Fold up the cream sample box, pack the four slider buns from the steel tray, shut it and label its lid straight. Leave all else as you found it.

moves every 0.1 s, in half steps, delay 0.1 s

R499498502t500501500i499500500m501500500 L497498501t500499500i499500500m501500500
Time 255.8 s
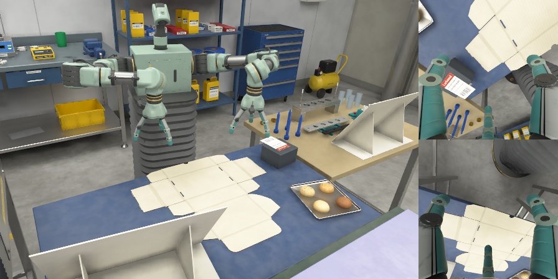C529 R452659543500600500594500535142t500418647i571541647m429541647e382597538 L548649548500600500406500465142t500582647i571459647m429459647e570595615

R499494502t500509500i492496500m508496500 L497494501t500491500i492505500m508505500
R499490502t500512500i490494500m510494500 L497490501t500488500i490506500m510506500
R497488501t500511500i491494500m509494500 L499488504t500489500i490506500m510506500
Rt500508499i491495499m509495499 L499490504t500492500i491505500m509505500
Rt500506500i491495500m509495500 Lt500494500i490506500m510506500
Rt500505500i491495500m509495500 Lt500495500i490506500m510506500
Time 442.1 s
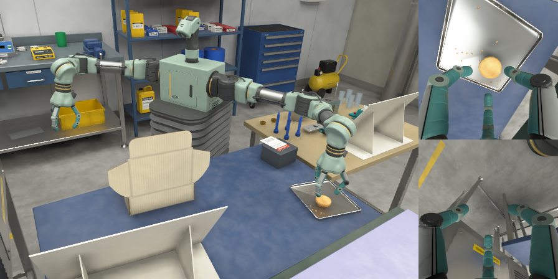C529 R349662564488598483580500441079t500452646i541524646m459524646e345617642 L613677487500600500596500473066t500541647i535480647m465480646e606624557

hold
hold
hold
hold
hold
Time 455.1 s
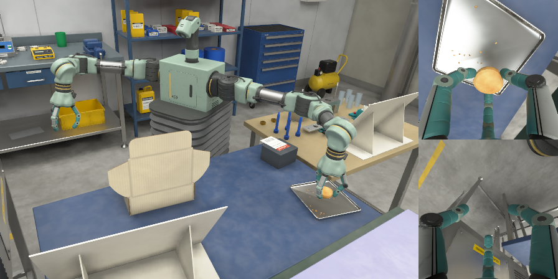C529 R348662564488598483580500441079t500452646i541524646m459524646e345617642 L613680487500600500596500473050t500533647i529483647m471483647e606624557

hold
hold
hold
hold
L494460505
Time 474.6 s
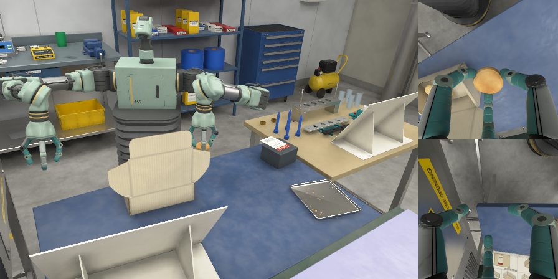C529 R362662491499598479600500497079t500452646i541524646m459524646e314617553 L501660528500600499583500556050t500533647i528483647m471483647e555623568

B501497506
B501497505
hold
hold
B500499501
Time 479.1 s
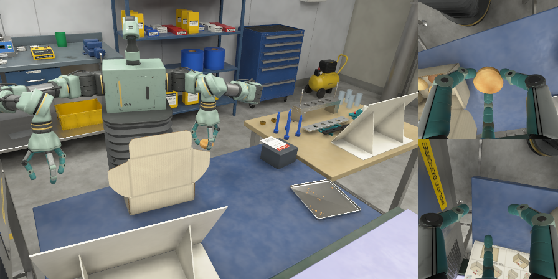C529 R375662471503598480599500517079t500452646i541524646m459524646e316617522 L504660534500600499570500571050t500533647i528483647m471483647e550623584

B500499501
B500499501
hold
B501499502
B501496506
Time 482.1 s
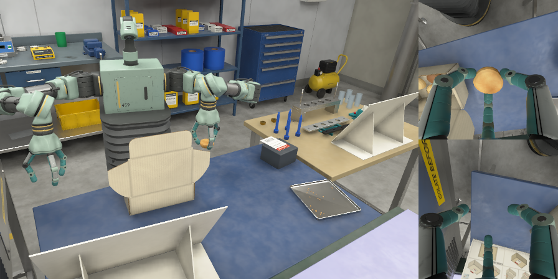C529 R377662468504598480598500519079t500452646i541524646m459524646e317617518 L505660535500600499568500573050t500533647i528483647m471483647e549623586

hold
hold
hold
hold
hold
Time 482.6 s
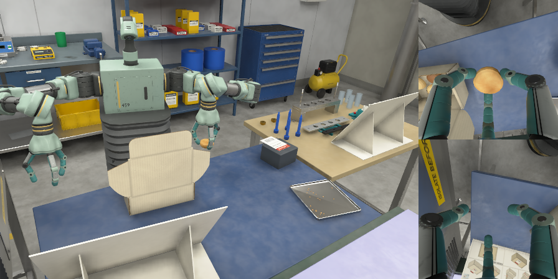C529 R377662468504598480598500519079t500452646i541524646m459524646e317617518 L505660535500600499568500573050t500533647i528483647m471483647e549623586

hold
hold
hold
hold
hold
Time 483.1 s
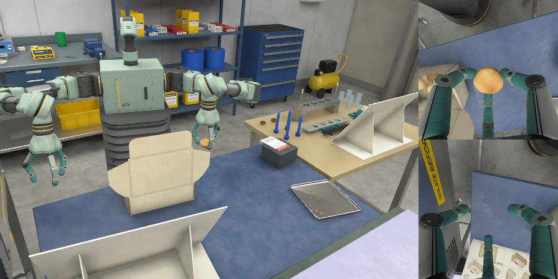C529 R377662468504598480598500519079t500452646i541524646m459524646e317617518 L505660535500600499568500573050t500533647i528483647m471483647e549623586

hold
hold
hold
hold
hold
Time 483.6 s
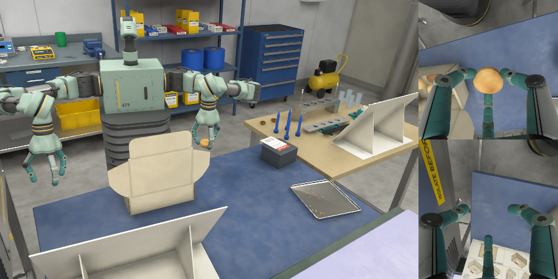C529 R377662468504598480598500519079t500452646i541524646m459524646e317617518 L505660535500600499568500573050t500533647i528483647m471483647e549623586

hold
hold
hold
hold
hold
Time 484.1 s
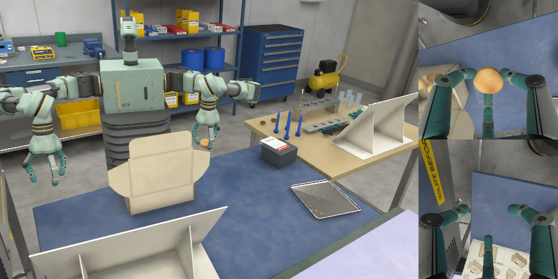C529 R377662468504598480598500519079t500452646i541524646m459524646e317617518 L505660535500600499568500573050t500533647i528483647m471483647e549623586

hold
hold
hold
hold
hold
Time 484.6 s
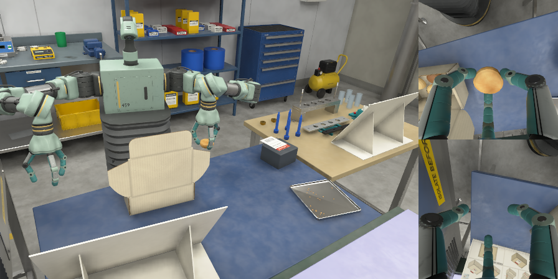C529 R377662468504598480598500519079t500452646i541524646m459524646e317617518 L505660535500600499568500573050t500533647i528483647m471483647e549623586

hold
hold
hold
hold
hold
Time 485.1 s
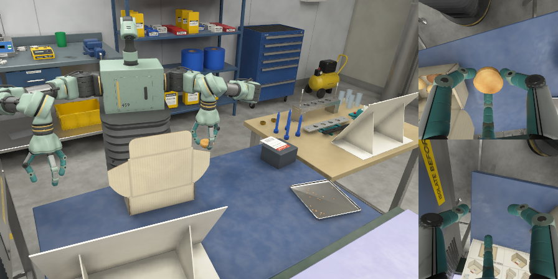C529 R377662468504598480598500519079t500452646i541524646m459524646e317617518 L505660535500600499568500573050t500533647i528483647m471483647e549623586

hold
hold
hold
hold
hold
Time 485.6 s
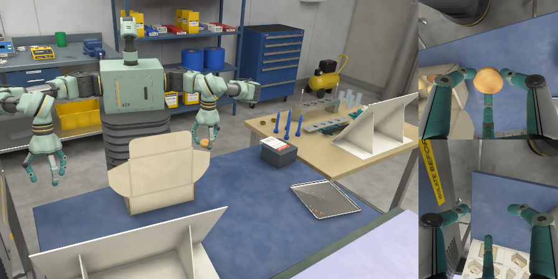C529 R377662468504598480598500519079t500452646i541524646m459524646e317617518 L505660535500600499568500573050t500533647i528483647m471483647e549623586

hold
hold
hold
hold
hold
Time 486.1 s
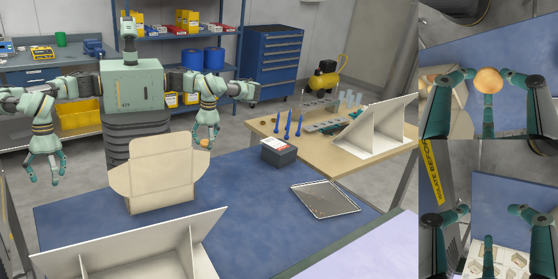C529 R377662468504598480598500519079t500452646i541524646m459524646e317617518 L505660535500600499568500573050t500533647i528483647m471483647e549623586

hold
hold
hold
hold
hold
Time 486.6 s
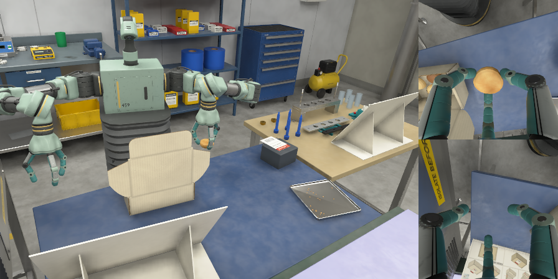C529 R377662468504598480598500519079t500452646i541524646m459524646e317617518 L505660535500600499568500573050t500533647i528483647m471483647e549623586

hold
hold
hold
hold
hold
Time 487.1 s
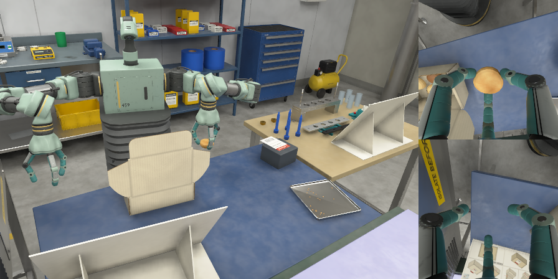C529 R377662468504598480598500519079t500452646i541524646m459524646e317617518 L505660535500600499568500573050t500533647i528483647m471483647e549623586

hold
hold
hold
hold
hold
